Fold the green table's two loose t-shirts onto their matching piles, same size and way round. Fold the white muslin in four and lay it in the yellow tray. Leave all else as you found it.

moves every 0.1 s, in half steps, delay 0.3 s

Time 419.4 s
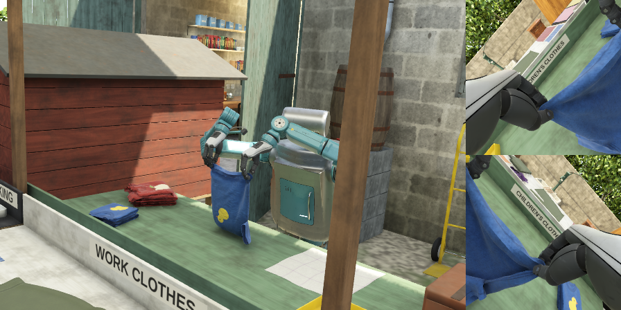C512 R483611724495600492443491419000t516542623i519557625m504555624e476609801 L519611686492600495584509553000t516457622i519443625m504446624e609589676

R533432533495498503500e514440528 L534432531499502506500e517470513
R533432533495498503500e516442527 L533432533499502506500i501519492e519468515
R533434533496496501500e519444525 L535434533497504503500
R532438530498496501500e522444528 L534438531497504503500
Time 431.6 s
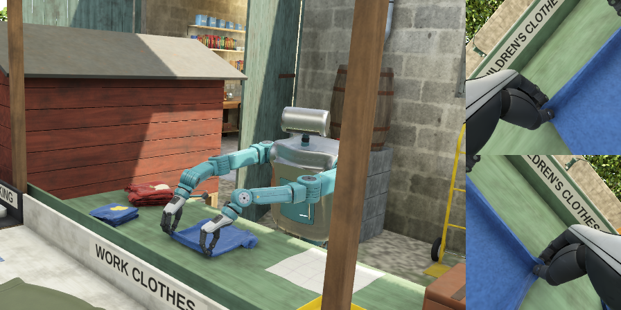C512 R446676691496600495441493420000t516542623i519557625m504555624e489627781 L485676650494600496583507555000t518457623i522443626m504446624e577624689

hold
hold
R500502500
hold
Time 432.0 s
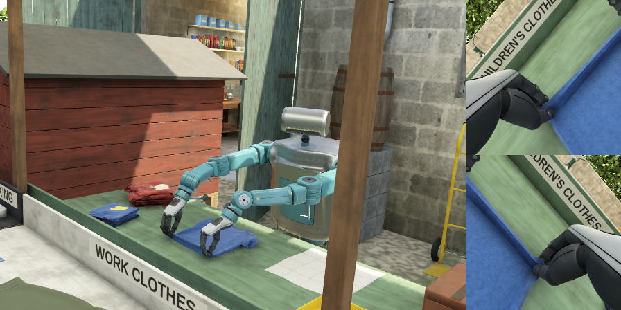C512 R447678691495600495441493420000t516542623i519557625m504555624e488629782 L486677651494600496583507555000t518457623i522443626m504446624e577625689

hold
hold
R500500500498500501500t502521490 L499502498498500501500
R499500498495500503500t501515494i501487495m500496498 L499502498497500503500t500485493i498514494m500505497
R497502497495500503500t500502499i502496498m500501500 L499502498497500503500t498499499i499505498m500498500
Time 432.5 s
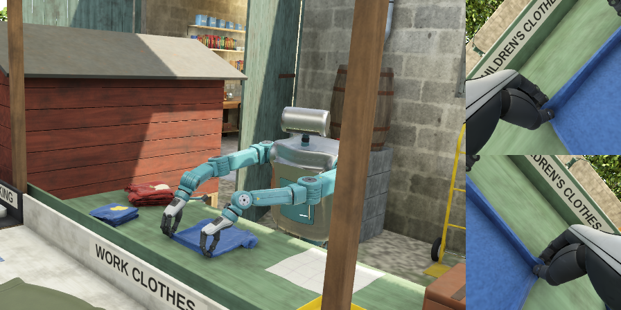C512 R447678691496600495441493420000t516542623i519557625m504555624e488629781 L486677651494600496583507555000t518457623i522443626m504446624e577625689

R497502497495500503500t499493502i502502500m500504501 L497500497497500505500t498506501i499500499m500496500
R495500497495500503500t498488502i501507500m500508501 L495500497497500505500t498513502i500494500m500491501
R495500497495500503500t498490502i500504501m500505501 L495500495497500505500t498509502i500496500m500495501
R495500495495500503500t499490500i500507500m500507500 L495500495497500505500t499510501i500492501m500493501
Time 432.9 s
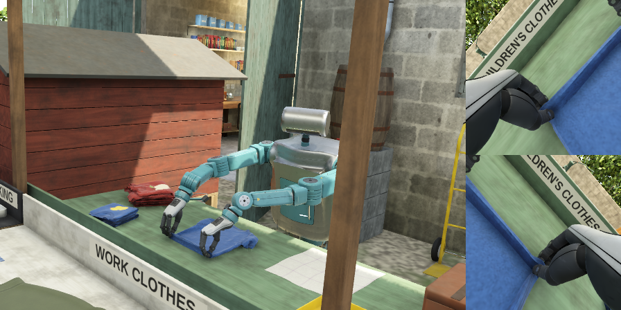C512 R446678691494599492441490420000t517542623i521557625m504556625e488629783 L485678650492599494583510555000t517458623i521443625m504445625e578626688

R495500495495500503500t500498500i500501500m500502500e498496501 L495500495497500505500t500503500i500498500m500498500
R493498494495500505500t500495500i500506500m500506500 L493498494497500505500t500506500i500494500m500494500
R491496494495500505500t500499500i500502500m500502500 L494496492497500505500t500501500i500499500m500499500
R494494492495500503500t500495500i500506500m500505500 L493494494497500505500t500505500i500494500m500494500
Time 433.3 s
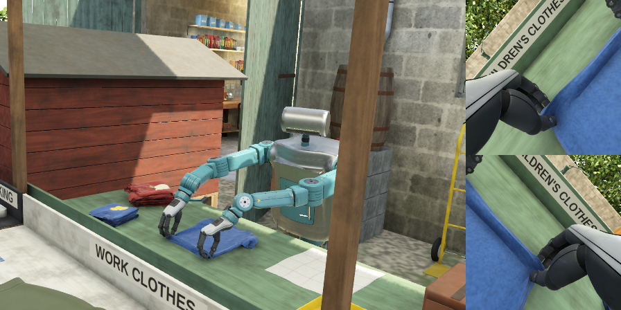C512 R445678690492599488441486420019t515530625i521563625m504563625e487630783 L484678649488599492582515555018t515470625i521437626m504437626e579627687

R495490495495498503500t500498500i500501500m500501500 L495490495497500505500t500501500i500498500m500499500
R497484497495496503500t500496500i500504500m500503500 L497484497497502503500t500504500i500496500m500496500
R498478500498496501500t500498500i500501500 L498478500498506501500t500502500i500499500m500499500
R501472502500494500500t500498500i500502500m500502500 L502472500500506500500t500503500i500498500m500498500
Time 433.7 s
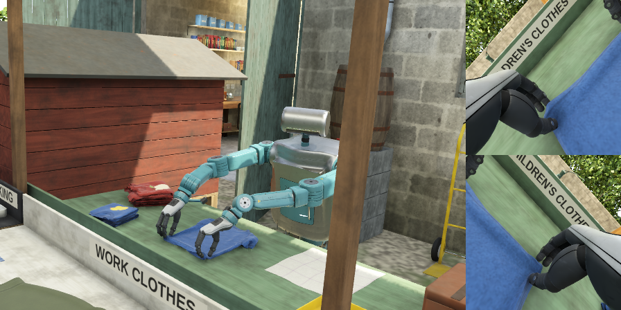C512 R443677688489598485442481421026t515526625i521568625m504568625e487630783 L482677647484598489582519555026t515474625i521433626m504432626e579627687

R503466505500494500500t501498500m500502500 L504466501500506500500
R503458505500494500500i500501500 L505460503500506500500m500498500e514474487
R505458505500494500500i500501500 L507458506500506500500i500499500m500499500
R503472505 L505472503
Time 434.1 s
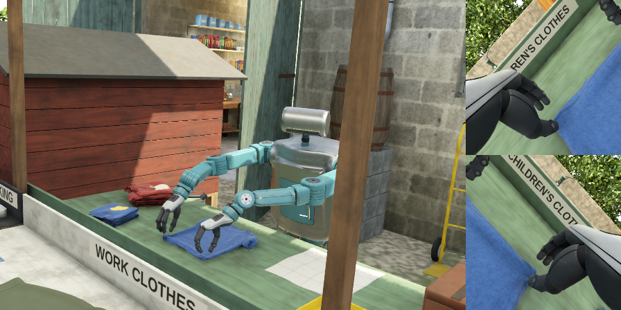C512 R443672688488598483445479419031t515524624i521570625m504570625e486628785 L482671647482598489583521552031t515476625i521430626m504430626e580625686

hold
hold
hold
R522496512502492500500 L510498502500508498500
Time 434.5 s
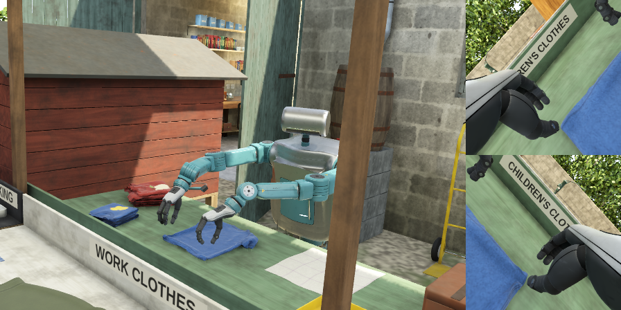C512 R444665689489598482448479418033t515523624i521571625m504571625e484625787 L483664648482598489585521549033t515477625i521429626m504429626e583621683

R543494525502486500500 L518496502500514498500
R550494533502484499500 L522494501502516499500
R550494533502484499500e474496547 L522494501502516499500
R550492533502484499500e479494544 L525496500500516498500
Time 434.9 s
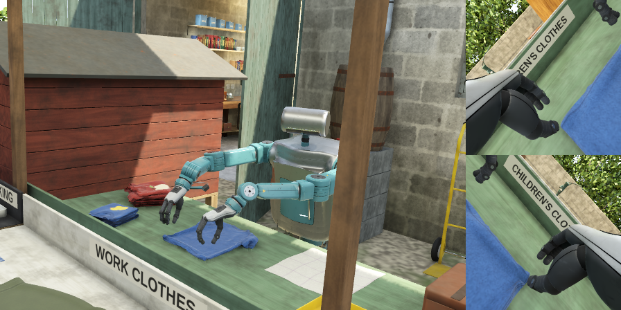C512 R447664691489598483451479415033t515523624i521571625m504571625e482625789 L485664648483598490587520545033t515477625i521429626m504429626e584621683

R550492533502484499500e483498543 L524494502500516500500
R550492531500484498500e486500540 L522494501500516498500
R550494531502484499500e487498534 L522496501500516498500
R548494530502484499500e488496532 L522496501500514498500
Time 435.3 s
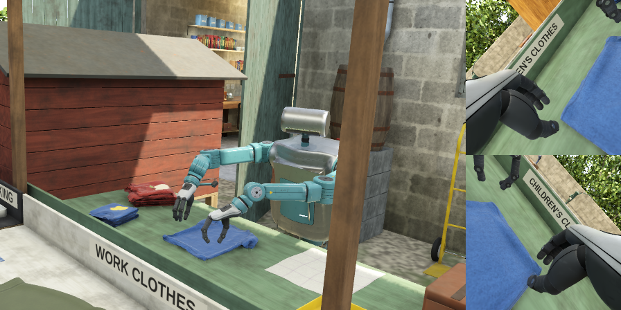C512 R458662698491598483461481410033t515523624i521571625m504571625e477625800 L490663648482598493592519535033t515477625i521429626m504429626e590621678

R548492530502484499500 L524494502500516498500
R550492533502484499500 L522494501500516498500
R550492531502484499500 L522494501500516498500
R550494531502484499500 L522496501502516499500
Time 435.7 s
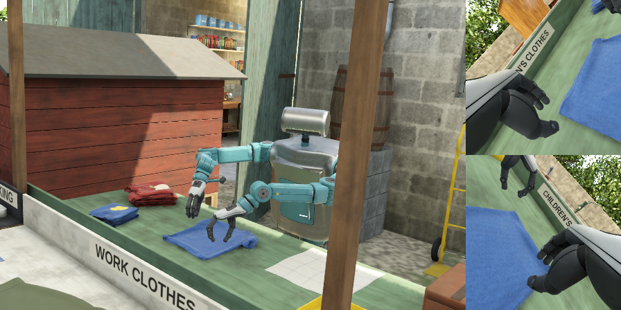C512 R469661705494598483472481406033t515523624i521571625m504571625e474625807 L495662649483598494595518524033t515477625i521429626m504429626e595621675

R548494530502484499500 L522494501502516499500
R548494530502484499500 L522496501500516498500
R548492532502484499500 L522494501500516498500
R550492531502484499500 L522496501500514498500
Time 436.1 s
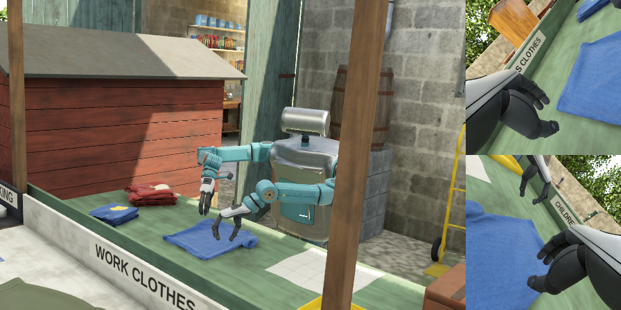C512 R480659712496599483483483403033t515523624i521571625m504571625e472624814 L500661649483599497598517512033t515477625i521429626m504429626e599622673

R550492531502484499500e497490520 L522494501500514498500
R550494531502484499500e498490518 L522494501500516498500
R548492530500486500500e498494516 L522494501500516500500
R550494531502484499500e499496514 L522496501500516498500
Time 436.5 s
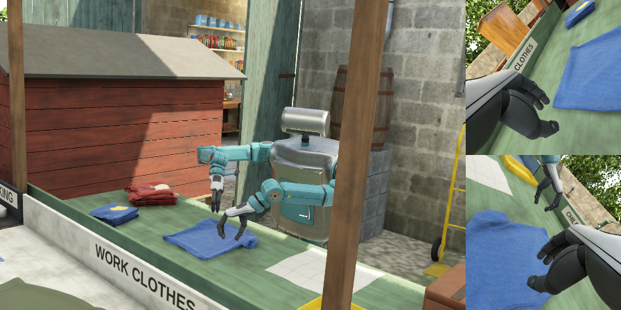C512 R491658718499599484495484401033t515523624i521571625m504571625e472624818 L504660650484599499599516501033t515477625i521429626m504429626e603623672

R550492531502484499500 L522496501500516498500
R548492530502484499500 L522494501500516498500
R546494530502486499500 L522496501500514498500
R529496517500490500500 L512498501500510498500
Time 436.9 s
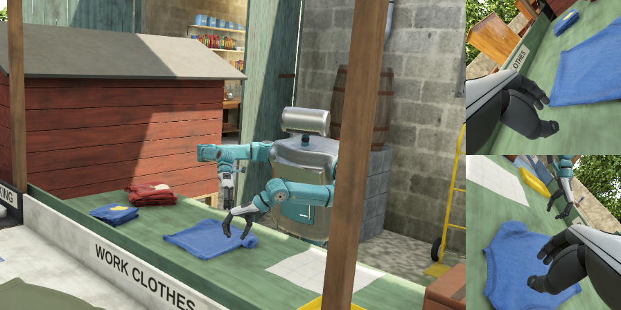C512 R502656725501599485507485401033t515523624i521571625m504571625e471623822 L509658650485599501598515489033t515477625i521429626m504429626e605623671

R509498506500496500500 L504498501
hold
hold
B501500500
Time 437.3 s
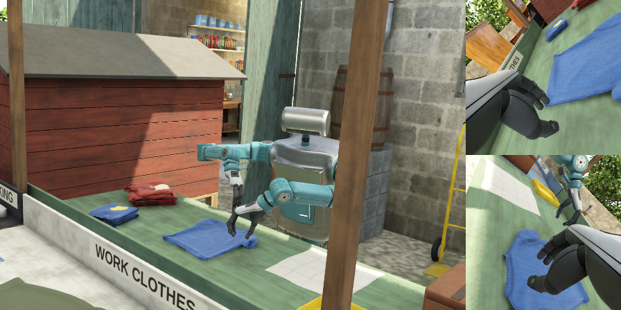C512 R510655730502599486515486402033t515523624i521571625m504571625e471622824 L513658650486599502597514480033t515477625i521429626m504429626e607623671

B509500500
B523499499
B538498499
B549498499
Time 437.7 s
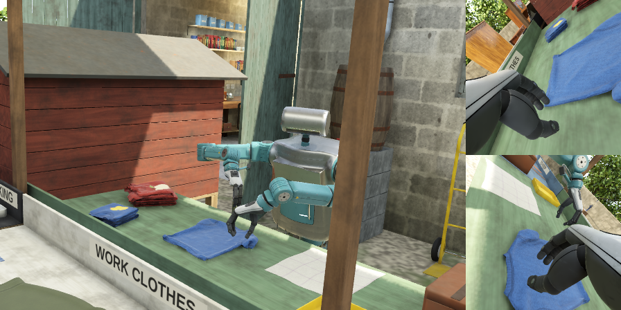C512 R509655730502599486515486402033t515523624i521571625m504571625e471622824 L513657650486599502597514480033t515477625i521429626m504429626e606623671

R499502498 B553499499
B551499499
B544499499
B533499499
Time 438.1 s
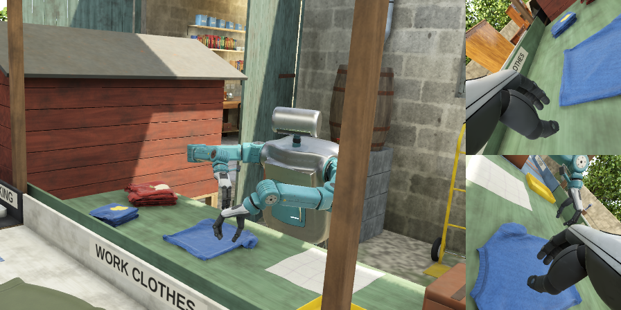C512 R495655718502599486515486402033t515523624i521571625m504571625e460622814 L499657638487599502597514480033t515477625i521429626m504429626e595623661

B518499500
hold
hold
hold
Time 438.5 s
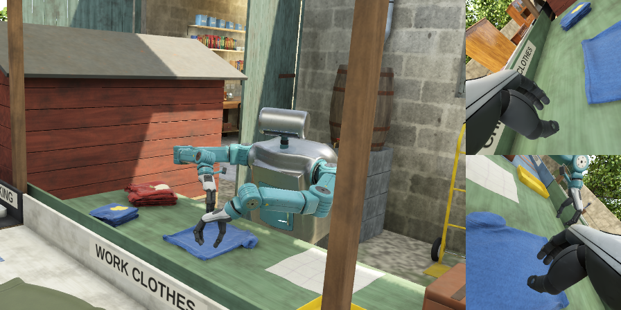C512 R482655706502599486515486402033t515523624i521571625m504571625e445622801 L485658626487599503597514480033t515477625i521429626m504429626e580623647

hold
hold
hold
R527500482500492500500 L500500508500504500500i500501500
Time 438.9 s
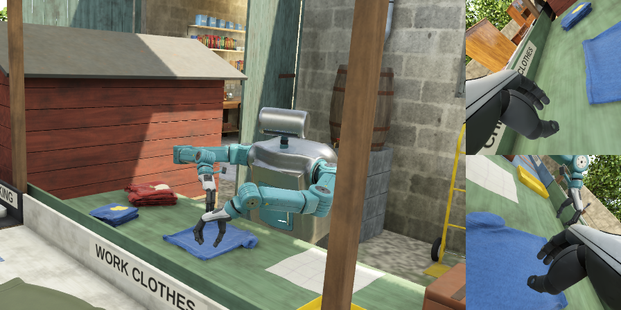C512 R482655706502599486515486402033t515523624i521571625m504571625e444622800 L486657626486599502597514480033t515477625i521429626m504429626e579623647

R555502462500484500500 L499502514500506498500t500499500m500501500
R567502455502482500500 L498504516500508498500
R562502458502482500500 L500502516499508498500t500498500i500501500
R559502461500482500500 L500502518498506500500t500499500m500501500
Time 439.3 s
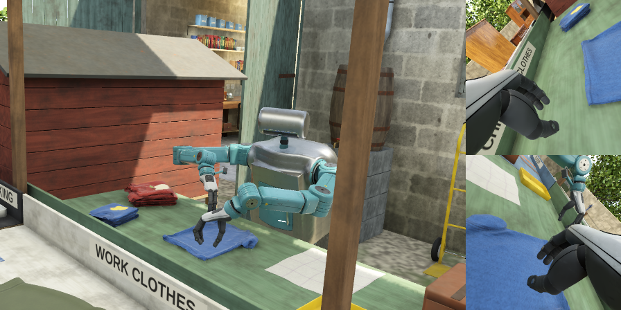C512 R486655703503599486519486403033t515523624i521571625m504571625e445622798 L485657627487599503597514478033t515477625i521429626m504429626e579623647

R557504462500482500500t500499500i500501500m500501500 L498504516500506500500t500499500i500501500
R554504464500482502500e520496445 L498506516500508498500i500501500m500501500
R552504465500482502500e521494448 L498506516500508498500t500499500
R549504469500482500500 L500508516500508498500i500501500m500501500
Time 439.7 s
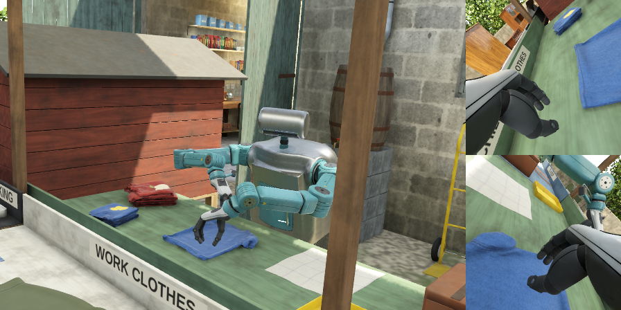C512 R499656694504599488532487406033t515523624i521571625m504571625e448623783 L485658631488599503595512473030t515475625i521430626m504430626e579623647

R546508470500482500500t500499500 L500508516500508498500t500499500
R542508471500482500500 L498508516499508498500i500501500m500501500
R540508473500482500500 L499510514498506500500t500499500
R537508474500482500500 L501512515500506500500t500499500i500501500m500501500
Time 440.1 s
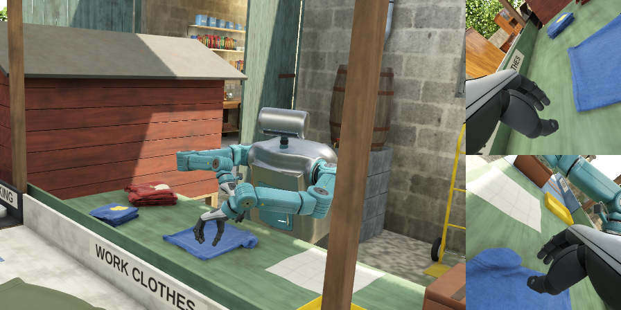C512 R510657687505599489544488411035t515522624i521572625m504572625e452622771 L485660635490599504594511467028t515475625i521432626m504431626e578624647

R535508476502482500500i500501500m500501500 L501512515500508498500
R532508479502484500500 L498510516500508498500t500495499i500503499m500502499
R530510481500484500500 L498510516500508498500t500499500i500501500m500501500
R527510482500482500500 L498512516500508498500t500496499i500503499m500502499
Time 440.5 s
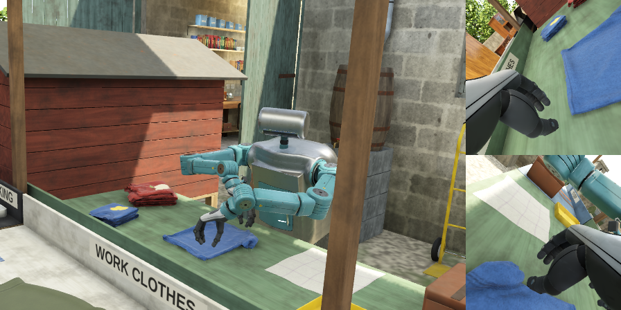C512 R519659681506599490556489418036t515521624i521572625m504572625e457624762 L485662638490599503592510462027t515474625i521433626m504432625e578625647

R523510483500482500500 L499514514500506498500t500501500i500501500m500501500
R520514486500486500500 L501516515498506500500t500497500
R519520488500490500500 L501518515498506500500t500501501
R517524490500492500500 L501524513500506498500t500498500i500501500
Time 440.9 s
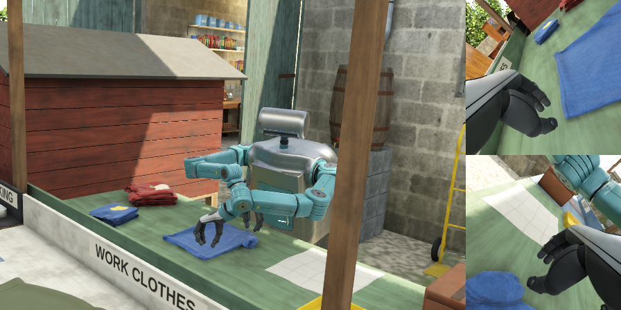C512 R525661677507599492567490426037t515521624i521573625m504573626e463626755 L485664641492600504590509457021t515471624i521435625m504434625e576626648

R515528491500494500500 L499528512500506498500t500501500i500499500
R512532493500494500500 L499530512499506498500i500500501m500501500
R510532494500492500500e510512492 L499528512498506500500
R505520495 L500518508500504500500
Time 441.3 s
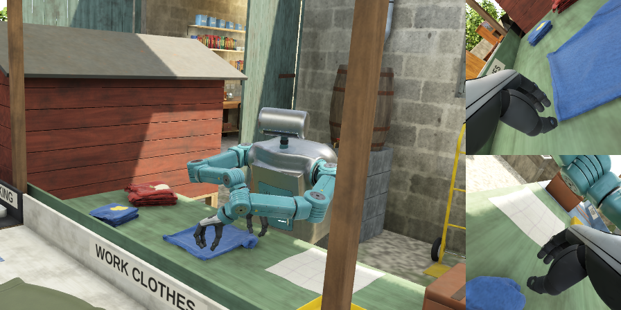C512 R529665674508599493572490432037t515521624i521573625m504573626e467628752 L485669644493600504588508453020t515470624i521436625m504434625e576628648

hold
Li500500499
hold
hold
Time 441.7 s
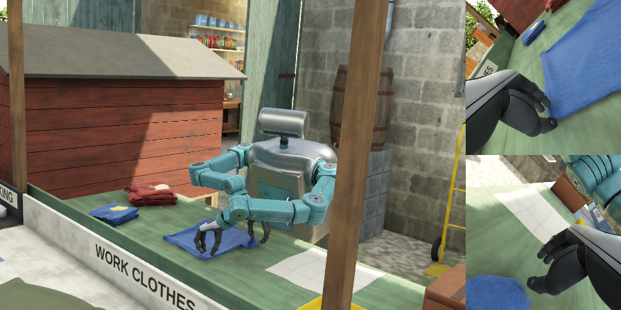C512 R531671673508599493575490434037t515521624i521573625m504573626e469631750 L485674646494600504586507450021t515471624i521435626m504435625e575631649

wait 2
R501500502
L502502500
hold
L500500500
hold
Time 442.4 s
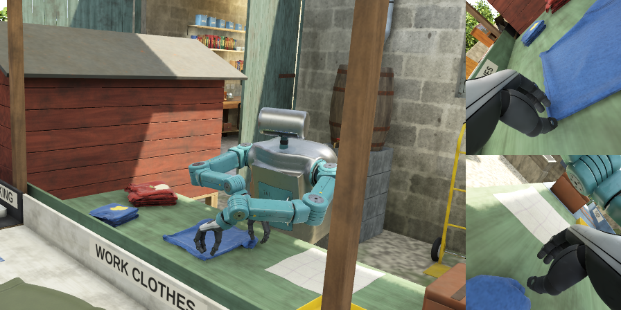C512 R531670673508599493575490434037t515521624i521573625m504573626e469631750 L485674646494600504586507450021t515471624i521435625m504435625e575631649

R498504500i500499500m500499500 L500504502
R498514500 L501510502
R496522499t500503500i500498500 L502516500
R496522499t500507499i500496499m500498499 L500518500
R498518500t500502500i500498500m500499500 L500516500
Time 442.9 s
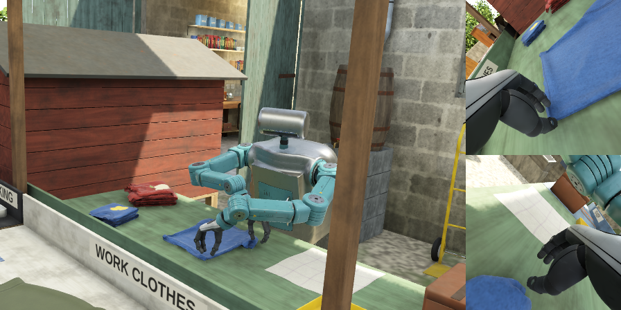C512 R531671673508599493575490434036t515521624i521573625m504573626e469631750 L485674646494600504586507450021t515471624i521435625m504435625e575631649

R500516502t500499500i499500500m500499500 L500512502e502498500
R500514502i500501500m500499500 L501510502
R500514500 L500506500
R498512500t500500501m500499500 L500506500t500499500i500499500
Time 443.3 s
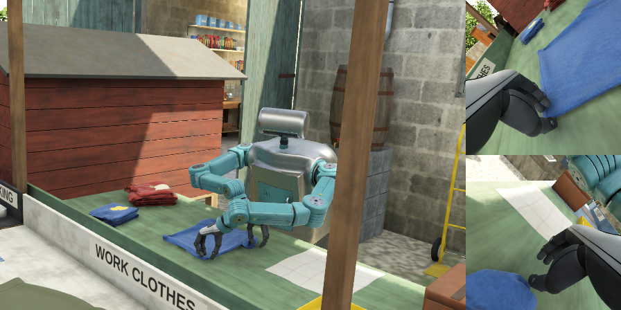C512 R530675673508599493575490434030t515526624i521569625m504571625e469634751 L485678647494600504586507450021t515471624i521435625m504435625e576633649

R500508500t500501500 L500506502501500502500t500495499i500502500m500501500
R500504500 Lt501489497i500506498m500503499
L498506501503500505500t502482494i500510497m500505498
Ri500499500 L498504501503500505500t502484495i500509497m500505498
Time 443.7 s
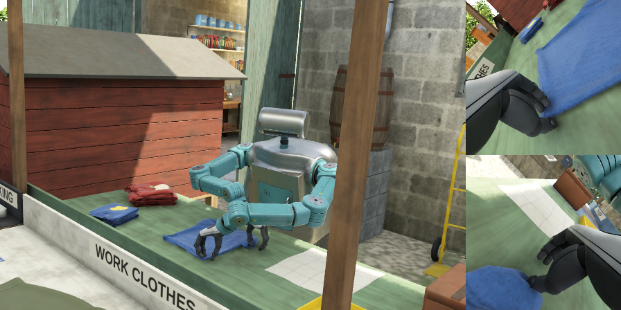C512 R530678673508599493575490434032t515523624i521570625m504570625e469635751 L485679647494600504586507450021t515471624i521435625m504435625e576633649

R504502499 L498502501503500505500t502483493i499511496m500506498
R507502498 L498502501503500505500m500505499
R507502498 L498502501t501487495i499510497m500504499
R507502498 L498500501501500504500t501486494i500511496m500503499
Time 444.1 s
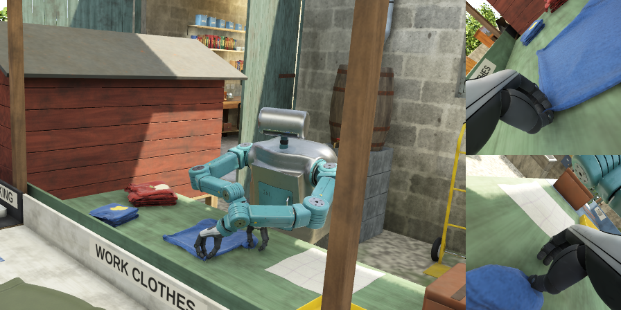C512 R530678674508599493575490434031t515524624i521570625m504570625e469636751 L485679647491599505586510450001t517457620i521443623m504440623e577634649

R509502498 L498500501503500505500t502485494i500512496m500504499
R511502497 L498502501503500505500i500513495
R511500497 Lt501485493i499514495
R511502497t500502500m500499500 L498502500501500502500t501484493m500504499
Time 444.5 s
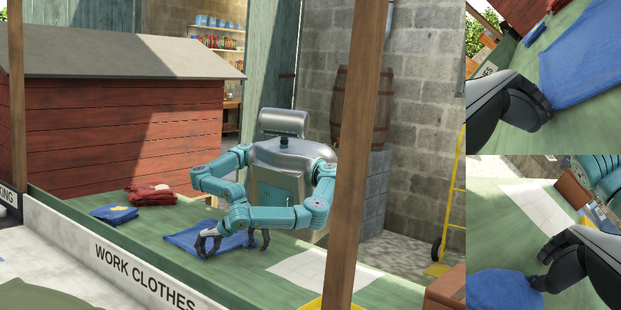C512 R532678673508599493575490434031t515524624i521569625m504570625e470636750 L484680648488599507586514450000t516456621i520442623m504444622e577635649

R513502497t501506499i500497500m500498500 L498502500503500505500
R516500496t500502500i500500501m500499500 Li500515495
R516500496t500499500 Lt502483492
R516500496t500496501i500501500 Li499516494m501504499
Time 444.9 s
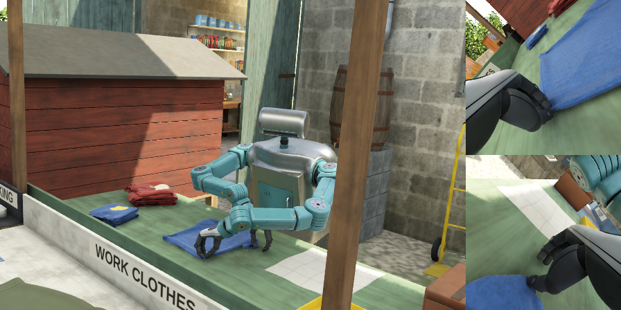C512 R534678672508599493575490434030t515524624i521569625m504570625e472636749 L484680648485599508585517451000t517456621i521442624m504446622e578636649

R517500496 Lt502483492
R516502496
L500502500m500505498
Lt503483492i499516493
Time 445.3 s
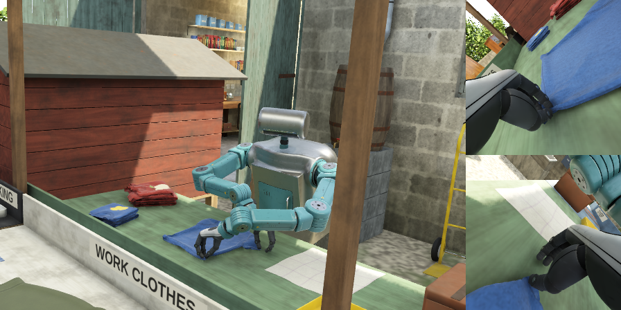C512 R537678672508599493575490434029t515525624i521569626m504569625e474635747 L483679648483598509585519451000t516455621i522443625m504446623e578637649

R498502500
hold
Rt501501499
hold
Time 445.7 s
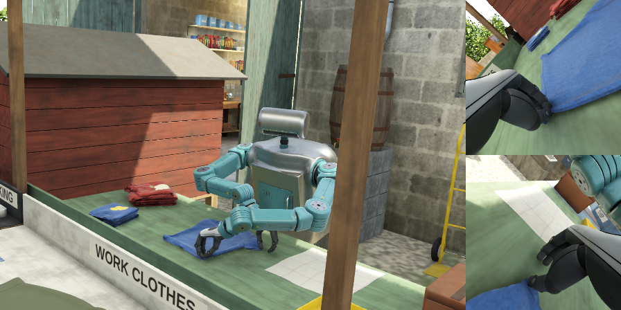C512 R539678671508599493575490434031t515523625i521569625m504569625e475635746 L483679648484598509585519451000t515453621i520443625m504446623e578637649

hold
Rt501501500
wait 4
Rt501501500
hold
hold
Lt504484493
hold
Rt500501501
Li500517493
hold
hold
Lm501506497
hold
Rt500501499
R500494500501502502500 Lt503484492
R500486500506506508500i500499500
R498484500508508510500
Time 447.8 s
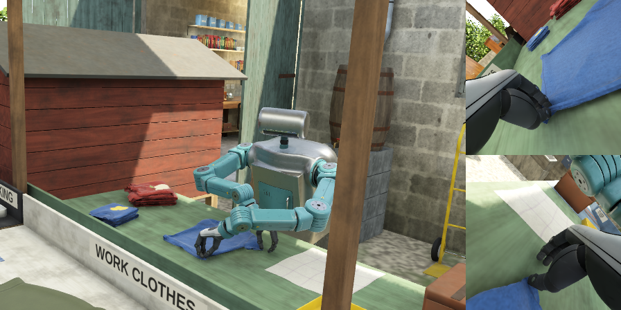C512 R539678671508599493575490434029t515525625i521569625m504569625e475635747 L483679648484598509585519451000t515453621i521444625m504446624e578637649

R496488501510508511500
R492494506508504508500
R487498511506500508500m500499500
R484500515507500506500
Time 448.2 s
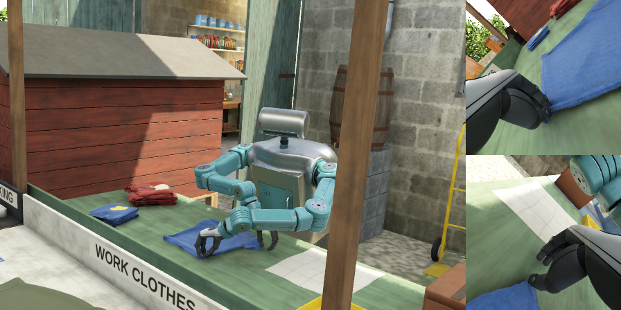C512 R539676671503600497573496432027t516526624i521568625m504569625e476632745 L483679648484598509585519451000t515453621i521444625m504446624e578637649

R484502515507500506500
R489506510505500505500
R497508503e500494500
R500510500e500498498
